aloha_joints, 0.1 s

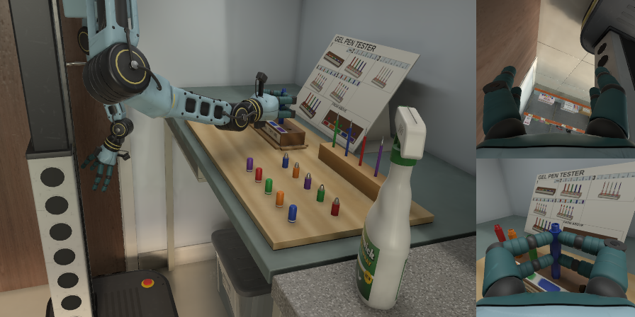R joints -11 37 -26 96 17 21 101, 499 -175 1034, 87 50 1, 50 -87 0, 5, tips 19 -11 109, 19 10 109, -19 10 108, -19 -11 108. L joints -12 22 -51 44 -147 49 -46, -20 283 643, -51 8 -86, 27 -93 -25, 112, tips 19 66 131, 19 -66 131, -19 -66 131, -19 66 131. Torso joints 898. Base. Camera 15 -1149 1323, 32 86 -40, 94 -32 5
[-0.218, 0.376, -0.883, 0.775, -2.566, 0.849, -0.800, 1.00, 0.019, 0.066, 0.131, 0.019, -0.066, 0.131, -0.019, -0.066, 0.131, -0.019, 0.066, 0.131, -0.190, 0.651, -0.449, 1.676, 0.294, 0.366, 1.766, 0.04, 0.019, -0.011, 0.109, 0.019, 0.010, 0.109, -0.019, 0.010, 0.108, -0.019, -0.011, 0.108, 0.898, 0.000, 0.000, 0.000]

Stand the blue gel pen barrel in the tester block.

[-0.218, 0.376, -0.883, 0.776, -2.566, 0.849, -0.800, 1.00, 0.019, 0.066, 0.131, 0.019, -0.066, 0.131, -0.019, -0.066, 0.131, -0.019, 0.066, 0.131, -0.185, 0.647, -0.456, 1.658, 0.292, 0.378, 1.766, 0.00, 0.019, -0.002, 0.102, 0.019, -0.002, 0.100, -0.019, -0.001, 0.100, -0.019, 0.001, 0.098, 0.898, 0.000, 0.000, 0.000]
